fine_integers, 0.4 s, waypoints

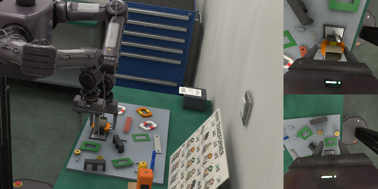R 363 -192 147, 0 0 -100, -100 -1 0, 51. L 389 7 42, 0 -1 -100, -100 -1 0, 88. Base. Camera 618 -1462 975, -5 89 -46, 99 11 12
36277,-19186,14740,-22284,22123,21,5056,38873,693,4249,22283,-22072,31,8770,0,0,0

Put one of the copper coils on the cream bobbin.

36243,-19168,14783,-22287,22124,9,8756,38775,715,3894,22276,-22075,39,9770,-5,3,0
